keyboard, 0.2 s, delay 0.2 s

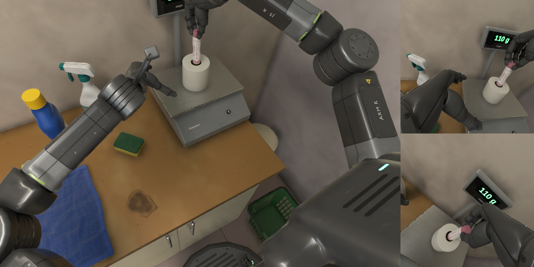R 8 436 657, 0 100 1, -58 -1 82, 14, tips 15 31 124, 22 59 126, 4 61 125, -12 53 122, -28 55 109. L -91 492 508, 54 70 48, 64 2 -76, 96, tips 15 16 121, 21 -107 124, 4 -110 123, -13 -111 120, -28 -108 100. Camera 738, 4 83 56, 100 -5 0

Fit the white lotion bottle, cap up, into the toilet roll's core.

R> f29 x14
